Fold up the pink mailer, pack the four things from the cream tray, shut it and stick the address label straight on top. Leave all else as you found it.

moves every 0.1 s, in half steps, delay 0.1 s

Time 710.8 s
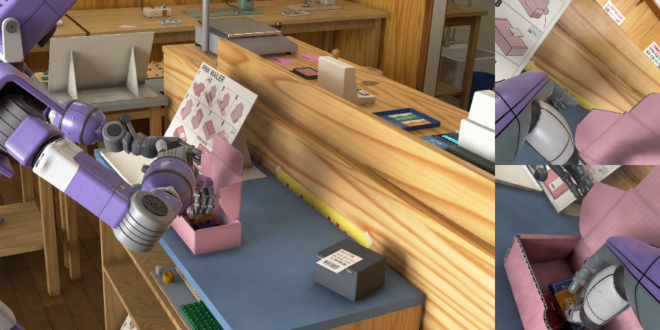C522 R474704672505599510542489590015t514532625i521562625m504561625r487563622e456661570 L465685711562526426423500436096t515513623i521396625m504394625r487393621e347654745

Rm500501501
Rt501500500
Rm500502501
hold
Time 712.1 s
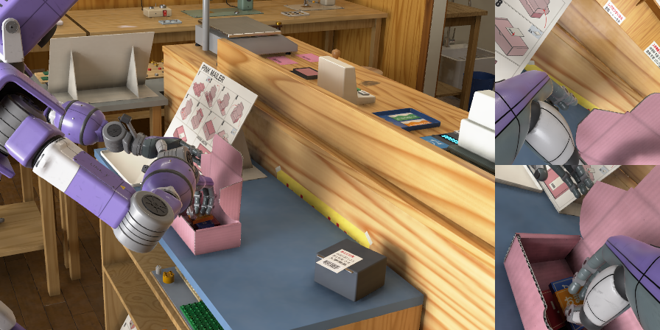C522 R474705672505599510542489590012t515533623i521558624m504561624r487563622e456661570 L465685711562526426423500436096t515513623i521396625m504394625r487393621e347654745

hold
Rt501503499
Rt500499501i500501501m500501501
Rt500497502i500502501m500503501
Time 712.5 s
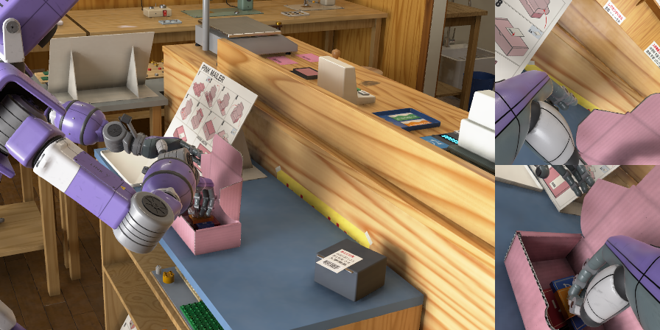C522 R474706672505599510542489590000t516544620i520555623m504558623r487563622e455662570 L465685711562526426423500436096t515513623i521396625m504394625r487393621e347654745

Rt500495503i500503502
Rt499493503i501504502
Rt499492503i501504501m500503501
Rt499491503i500505501
R499516497
Ri500503501m500501501
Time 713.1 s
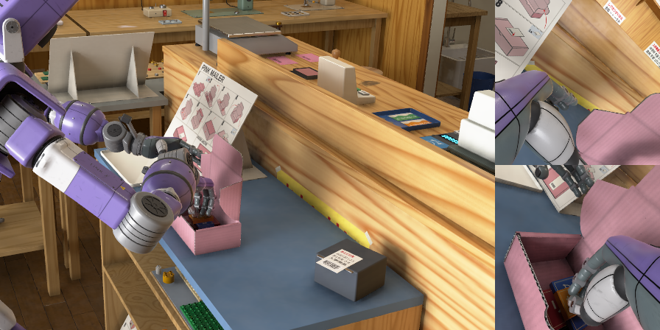C522 R474705672505599511542488590001t516543621i521558624m504560624r487563622e455662570 L465686711562526426423500436096t515513623i521396625m504394625r487393621e347654745

Rt499490503
Rm500501501
hold
hold
Rt500492503
Rt500493503i500501501
hold
hold
Rt499492503i500502501
Rt499491503
hold
hold
Ri500503501
Rt499490503
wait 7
L519500474
L532500449
L508500442
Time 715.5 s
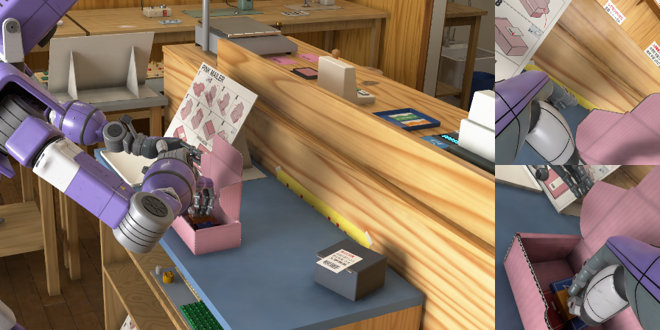C522 R474705672505599511542488590002t516542621i521558625m504560625r487563622e455662570 L467685708562526426423500436096t515513623i521396625m504394625r487393621e353651747

L470504444
L447502444
L452500440500504500500
L475500435500516500500
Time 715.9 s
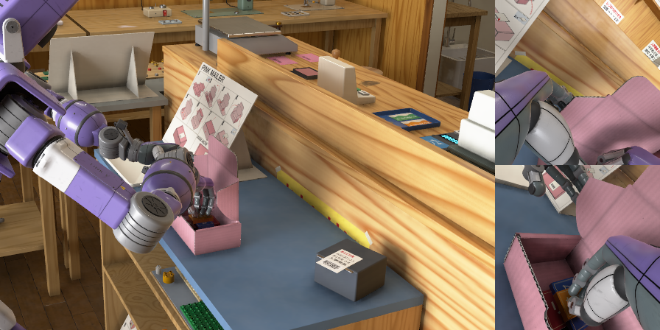C522 R474705672505599511542488590003t515542621i521558625m504561625r487563622e455662570 L461686697562526426423500436096t515513623i521394624m504394625r487393621e351649748

L502500437500530500500
L535498451500540500500
L558500471500542500500
L573502501502534501500e537588448
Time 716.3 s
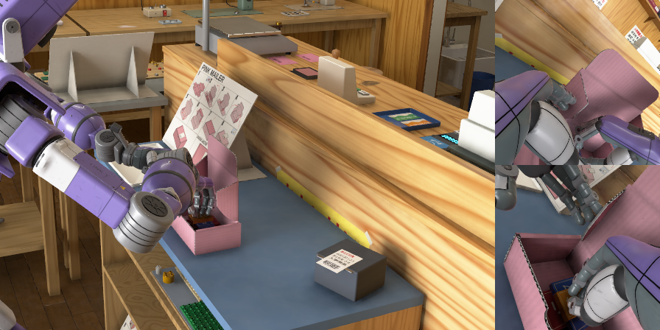C522 R474705672505599511542488590003t515542621i521558625m504561625r487563622e455662570 L463685685545526415412501453096t515513623i521395624m504393625r487393621e356656744

L572506523501526503500e549574447
L548500521m500499500e540536470
L520500509498506499500e518510489
Lm500497500e505500499
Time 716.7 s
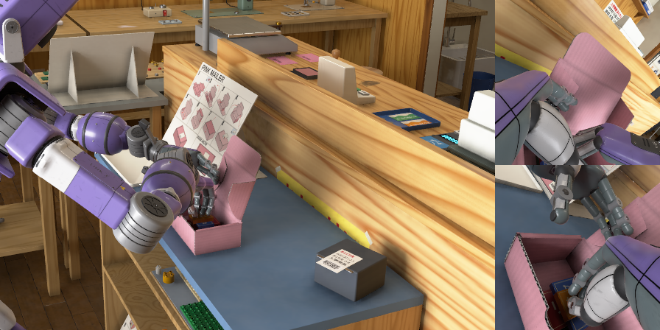C522 R474705672505599511542488590003t515542621i521559625m504561625r487563622e455662570 L473686687531526409405500468096t515513623i521396625m504396625r488396622e363666737

L504500500r500496499
hold
Lm500496499r500495499
Lr500495499
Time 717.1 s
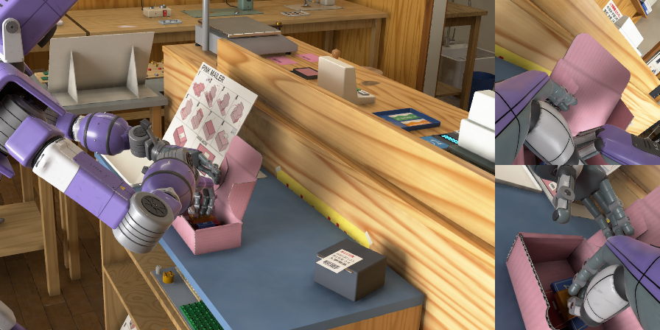C522 R474705672505599511542488590004t515542621i521560625m504561625r487563622e455662570 L473685687531526408405500468096t515513623i521396625m504395626r488395622e363666737

hold
L490500497502494501500r500495499
L466502487502484501500r500495499
L442500485500476500500
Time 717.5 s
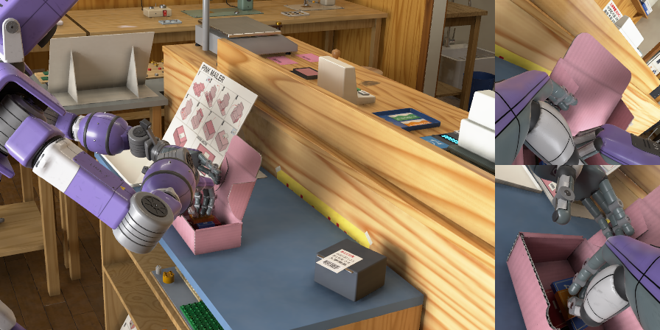C522 R474705672505599511542488590004t515542621i521560625m504561625r487563622e455662570 L472685686534526410406500465096t515513623i521396625m504393625r488392622e360663739

L428498493499474497500r500500499
L429498512498472499500r500501500
L437500529499472502500m500501500r500503500
L449498545499474502500r500502501
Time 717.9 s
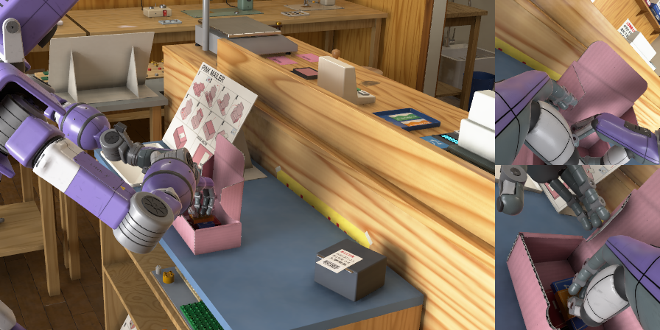C522 R474705672505599511542488590004t515542621i521560625m504561625r487563622e455662570 L459685687551526418415500447096t515513623i521396625m504391625r488391621e352648748

L463490557500478500500m500502500
L477488552500484500500
L490494526
L499498506
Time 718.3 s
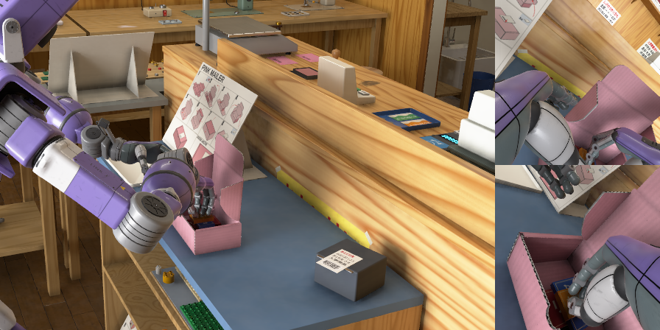C522 R474705672505599511542488590004t515542621i521560625m504561625r487563622e455662570 L452684697562526426423500436096t515513623i521396625m504393625r488393622e344644749

hold
hold
hold
hold
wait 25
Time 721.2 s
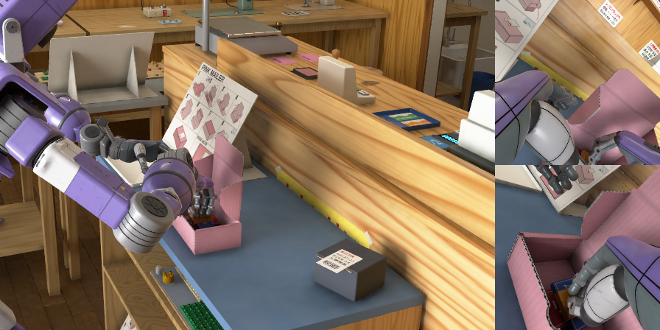C522 R474705672505599511542488590004t515542621i521560625m504561625r487563622e455662570 L452683698562526426423500436096t515513623i521396625m504393625r488393622e344644749

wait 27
Le493510496
Le488518493
Le484522491
Le485522489
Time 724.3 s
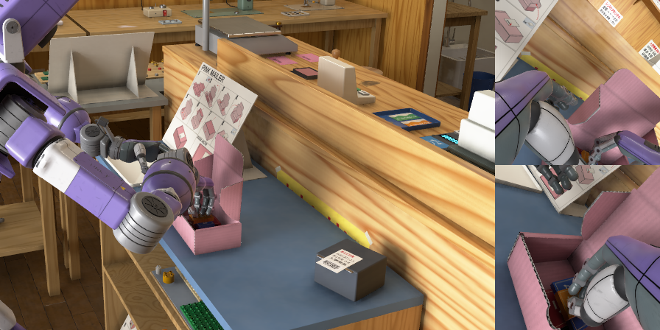C522 R474705672505599511542488590004t515542621i521560625m504561625r487563622e455662570 L452683698562526426423500436096t515513623i521396625m504393625r488393622e342647748

Le485522489
R500510493t500489503i500503500m500502500r500501500 L501500505505504499500t500490502i500505501m500506501r500505500
R497494489498500499500t499481504i501511501m500510501r500509501 L501496510517512494500t500485502i500511501m500512501r500511500
R496476484t499472504i500519501m500514501r500515501e506482482 L501492514527518490500t500485501i500510500m500513500r500511500
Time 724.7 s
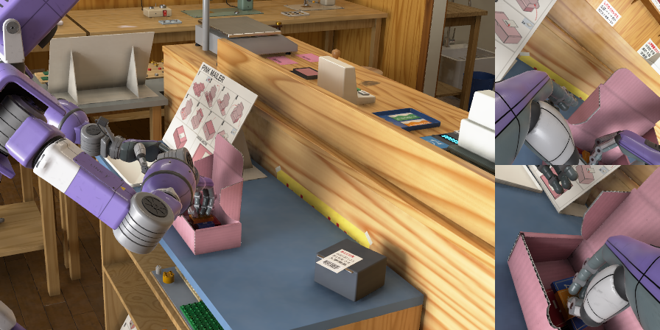C522 R474705671505599510542489590013t516536623i521563625m504564625r487565622e455662569 L452683698560529425421505439089t515504625i521402627m504399626r488398622e339649747

R496462484503500499500t499474501i500521500m500517500r500519500 L500492516530520492500t500489500i500506499m500511500r500511500
R497456485503498499500m500515499r500514499 L498494515530522492500t500491500i500507499m500512500r500511500
R495462481504496500500 L500494516531522490500t500489500i500511500m500512500r500511500
R498466476505494499500 L498498520532520493500t500488500i500511500m500512500r500511500e480552470
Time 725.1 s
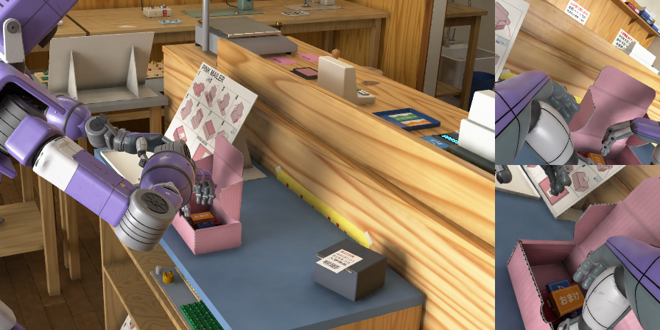C522 R473697668506599513541486590058t515511624i521584626m504583625r487584622e456657565 L452682701550542424413522455061t515490625i521414626m504415626r488413622e336655743

R497476468506490497500m500501500 L499492518531520490500t500491500i500511500m500512500r500512500e494530483
R499484465508488498500 L500488516531520490500t500492500i500510500m500505500r500511500e502520489
R500492463508488498500 L498490515531520490500t500498500i500505500m500505500r500505500e505516491
R499496465508488498500 L498492515531522490500t500497500i500504500r500503500e509508496
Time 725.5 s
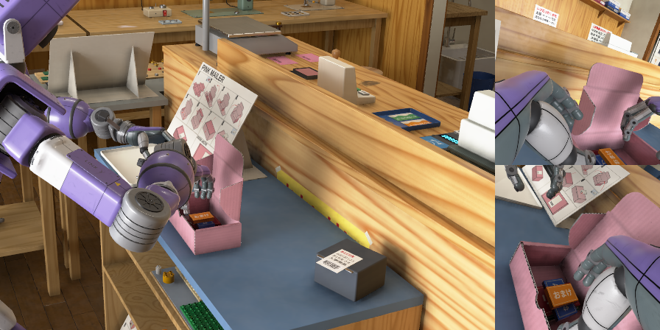C522 R473693661506598518534481592060t515510624i521584625m504584625r487585621e455653555 L451681705543556429410536474040t515480625i521426626m504425625r488426622e335660741

R499500465508486498500 L500492516531522490500t500494498i500505499m500504499
R501502466507486500500 L499492513528520491500t500499500i500502500m500501500
R502502464507488500500 L499494513530520492500
R502500464508488498500 L498492515531522490500
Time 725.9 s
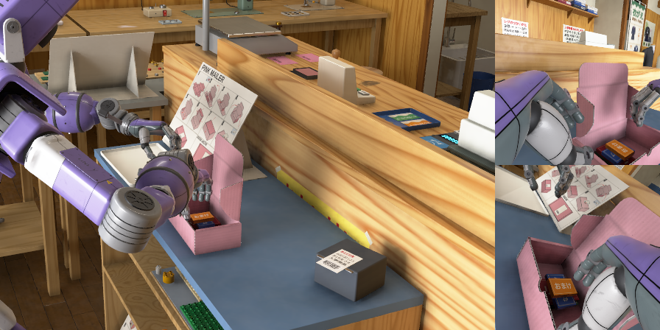C522 R473692654506597524524475594060t515510624i521584625m504584625r487585621e451648546 L450680708537568436411545497035t515478624i521429625m504428625r488427622e338660741

R499500465508486498500 L498492515531522490500i500499500
R499502465507486500500 L499492513531522490500
R502502469509486501500 L497494512530520492500
R505502471509488501500 L497494512532520493500
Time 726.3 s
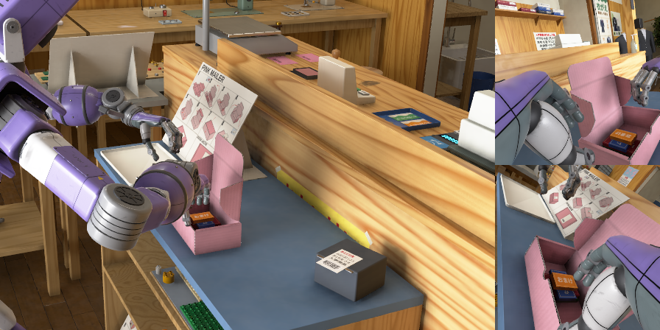C522 R473692647504595531515469594060t515510624i521584625m504584625r487585621e448643539 L450679712533578447416549521037t515479625i521428625m504427625r488427622e341659742

R509504473507488500500 L499492513532520493500
R508504474507488500500 L502490513532520493500
R511506476507486500500 L504488509534518494500
R511506476507486500500e493498492 L512482503529512498500
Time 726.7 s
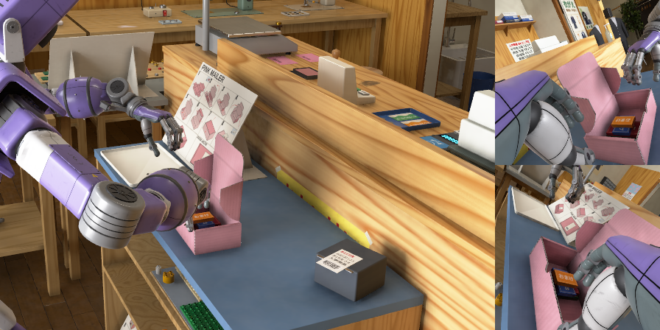C522 R475693642502593536507464593060t515510624i521584625m504584625r487585621e446642536 L450677715531587462423546544037t515479625i521428625m504427625r488427622e345657744

R513506477507486500500 L526472492519496507500
R514506480507486500500 L536466482509482512500
R514506483509486501500 L537466475499472513500
R514506483509486501500 L538468474491468516500
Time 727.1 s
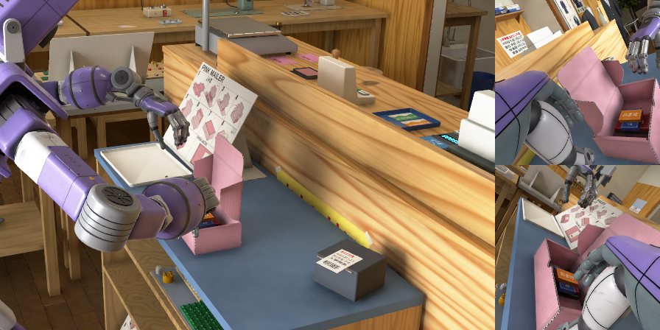C522 R477694638498591541497459591060t515510624i521584625m504584625r487585621e445643535 L456671712527592472416537540037t515479625i521428625m504427625r488427622e353653746

R514506483506488501500 L538470474488466516500
R516508484506486501500 L539468472488466516500
R518508485507486500500 L538468474491466516500
R517508487507486500500 L537468473491466516500
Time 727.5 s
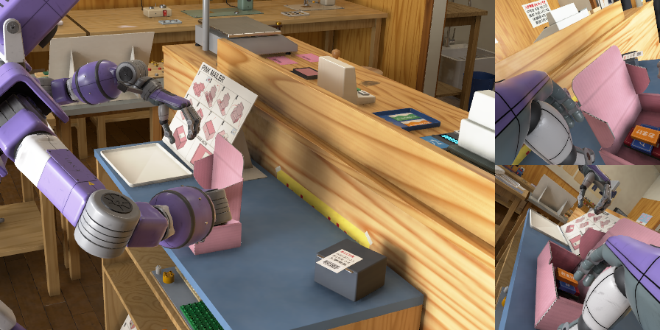C522 R480695635494589546489454588060t515510624i521584625m504584625r487585621e445647537 L464665707523593472405528516037t515479625i521428625m504427625r488427622e363652745

R517508491506486501500 L537470473488466516500
R517510494506486501500 L538470474488466516500
R518510497506486501500 L540470475488466516500
R519510499506488501500 L538468474491466516500
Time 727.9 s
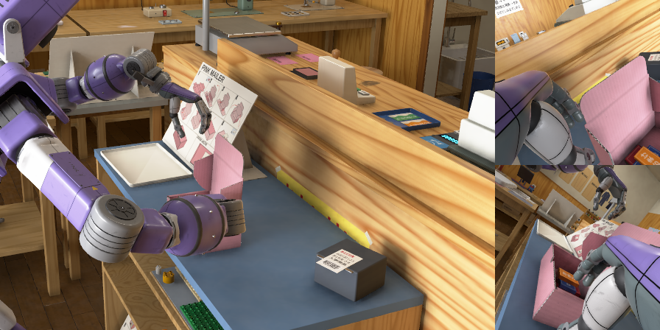C522 R484697634488586549480449584060t515510624i521584625m504584625r487585621e446651541 L472658701519593469402517491037t515479625i521428625m504427625r488427622e377651742

R521512503504486500500 L537470473491466516500
R522512506504486500500 L541470468491466516500
R522512510503486502500 L548474461494468518500e584466463
R522512510503486502500 L559480446502474517500
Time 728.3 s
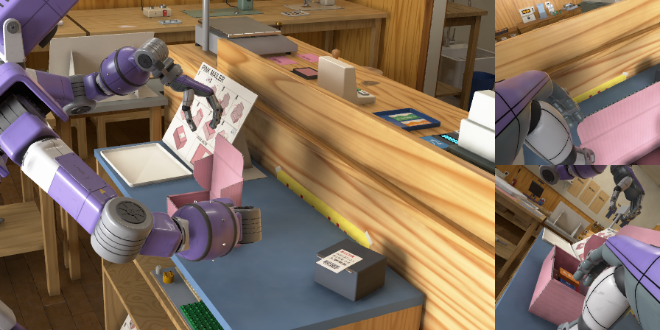C522 R488699635482584551473446580060t515510624i521584625m504584625r487585621e450655549 L480653694515593468406504467037t515479625i521428625m504427625r488427622e393647735

R522514510503486502500 L569494429513484514500
R517514510503488502500 L564512433515494511500
R506514513e512502528 L539526465509498508500
R497514512 L516534493501500505500
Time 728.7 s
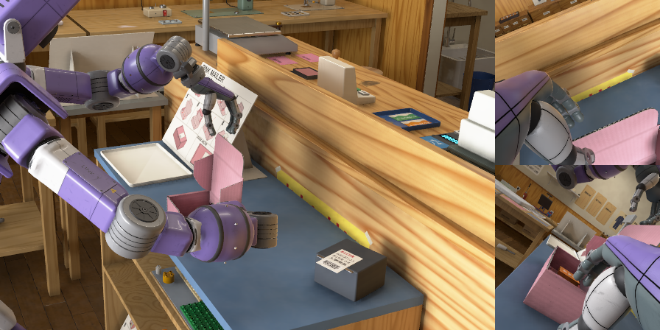C522 R491702637477582552467443576060t515510624i521584625m504584625r487585621e454657558 L492654683509597476408498460037t515479625i521428625m504427625r488427622e408641723

R495516509 L507536504497500505500
R497518505 L509538505497500505500
R499520502 L510536503497500505500
R500518500 L507530504498500503500
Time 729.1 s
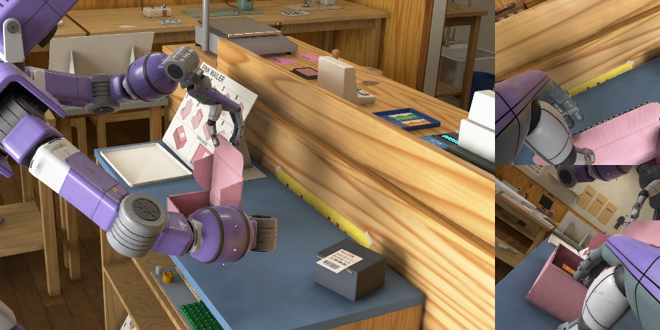C522 R490705638477582552467443575061t515510624i521585625m504586625r487585621e454658560 L493661684505596474409494460037t515479625i521428625m504427625r488427622e408644722

R499516502498500499500
L503506502
Ri500496500m500496501
Rm500496501
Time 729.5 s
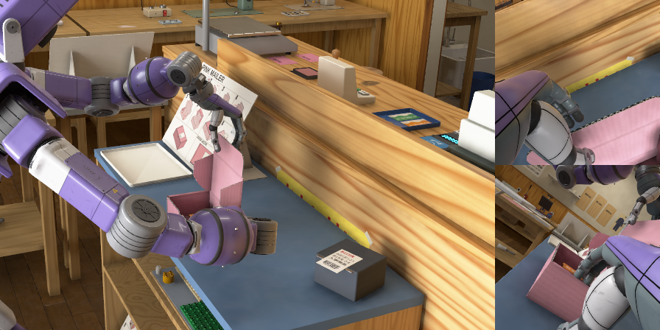C522 R490705638477582553467443575062t515510624i521587625m504587625r487585621e454659560 L494664684504596474409493460037t515479625i521428625m504427625r488427622e408645722

Ri500495500m500495501 Lt500494500i500505500m500505500r500506500
hold
Rm499495500 Lt500494500i500505500m500505500r500506500
Ri500495500m499495500 Lt500494500i500506500m500505500r500506500
Rm499494500 Lt500494500i500505500m500505500r500506500
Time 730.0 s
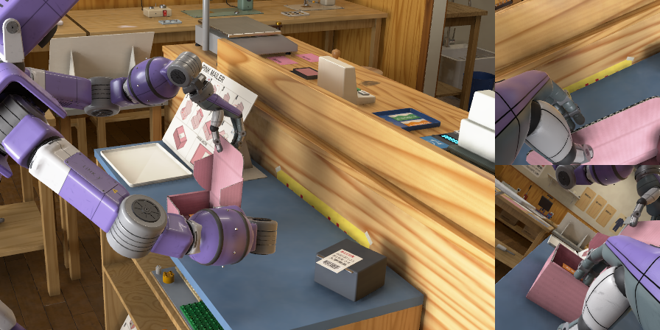C522 R490705638477582553467442575062t515510624i521586625m504586625r487585621e454659560 L494664684504596474409493460025t515473625i521433626m504433625r488433622e408645722

Ri500495501 Lt500495500i500506500m500506500r500506500
Ri500495501 Lt500494500i500506500m500506500r500506500
Ri500494501 Lt500494500i500506500m500506500r500506500
Rm500494500 Lt500494500i500506500m500506500r500506500
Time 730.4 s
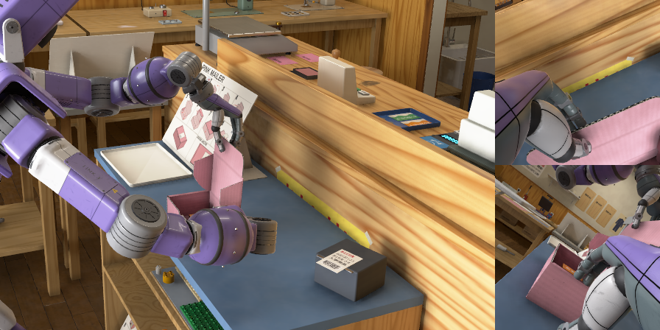C522 R490705638477582553467442575061t515510624i521585625m504585625r487585621e454659560 L494664684505596474409493460011t515466625i521440626m504440626r488441622e408645722

R500514500 Lt500494500i500506500m500506500r500506500
Lt500499500i500506500m500506500r500505499
Ri500494500m500494500 Lt500495498i500503499m500502499r500506499
Lt502481492i499509495m500504497r500503499
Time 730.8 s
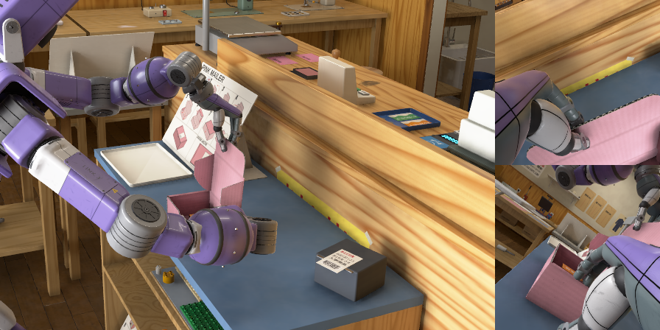C522 R490705638477582553467442575061t515510624i521585626m504585625r487585621e454659560 L494663684505596474409493460001t515463625i521447626m504447626r488447622e408645722

Rm500493500 Lt504466483i499516491m500507495r500504498
Ri500494500 Lt505460477i499520489m501510494r501506497
hold
Ri500494500 Lt506463479
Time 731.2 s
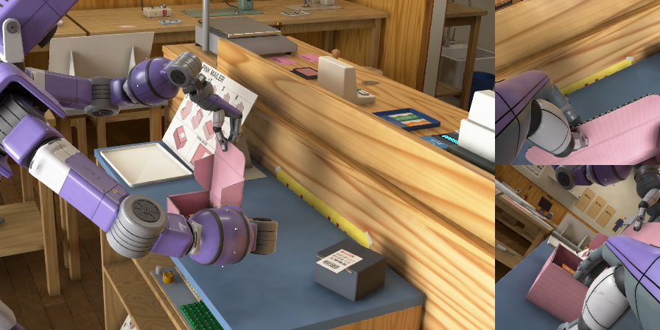C522 R490705638477582553467442574060t515510624i521585626m504585625r487585621e454659560 L494664684504596474409493460000t515460624i518448624m504447624r487448622e408645722

L499498502503500495500
Ri500494500 L492500498509500480500r501507497
Rm500493500 L487500495513498469500
L483502493515498465500e464526523
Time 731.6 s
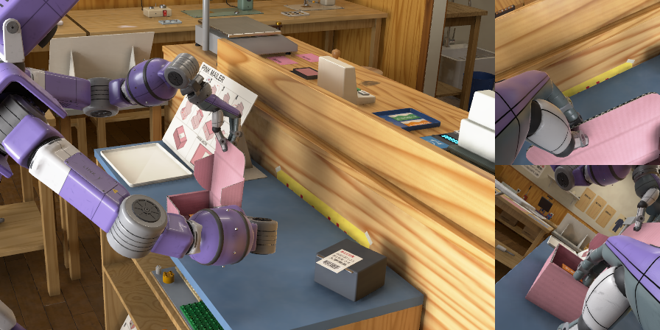C522 R490705639477581553467442574060t515510624i521584626m504585625r487585621e454659560 L493664684513597478408503460000t515459624i520448625m505447624r487448622e404648724

L485504494516500463500
L485506494516500463500
L485508494516500463500
L488512493516500463500t504465480i500522489
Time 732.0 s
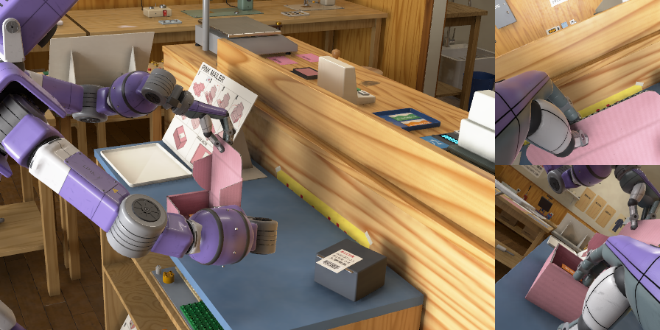C522 R490705639477581553467442574060t515510624i521584625m504584626r487585621e454659560 L490664683538592489413532462000t516458623i520447625m505447625r487448622e397654728

L488514493516498463500
Rm501493499 L488518493516498463500
L490520494516500463500i499524488r502508496e462540499
L491524495516500463500e461540496
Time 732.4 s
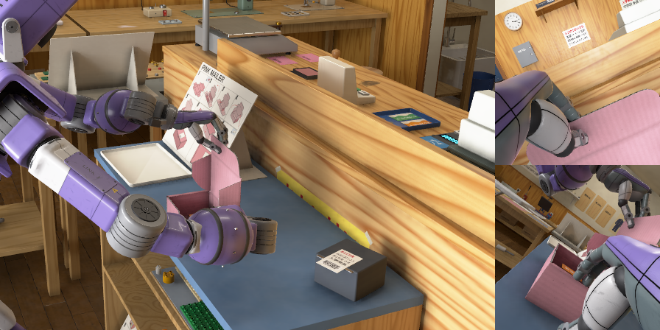C522 R490705639478582553467442575060t515510624i521584625m504584625r487585621e454659560 L488664682562579499425558468000t516458623i520446625m505447625r487448622e389662728

Rm500494499 L493526496515498465500e462542490
L493530496516498463500e463546484
Ri499495499 L495532497516498463500t502467481e464544482
Rm500494500 L497536498516498463500
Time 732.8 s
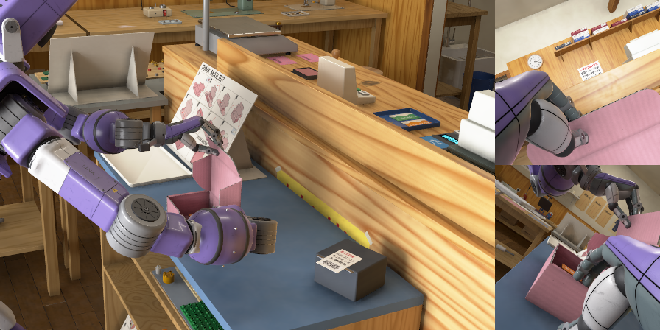C522 R490705639478582553467442575060t515509624i521584625m504584625r487585621e454659560 L486666681581559507444579476000t517457623i521445626m505446625r488447622e381670726

L500536500515498465500
Ri500496500 L501538498515500465500
L503538499515500465500e490524478
Ri500496501 L502540501515498465500t502468483m499512494e500518479
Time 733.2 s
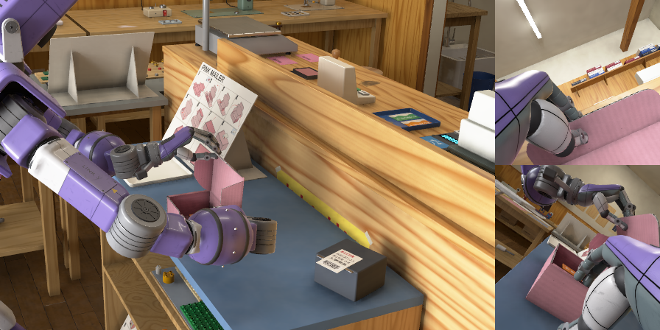C522 R490705639478582553467442575060t515509624i520584625m504584625r487585621e454659560 L485668680593534512468594486000t516457623i521445626m505446625r488447622e377676722

L503538502515498465500
Rm500494500 L505536503514500467500
L506530501511500472500
Ri501495500 L504522500506500485500
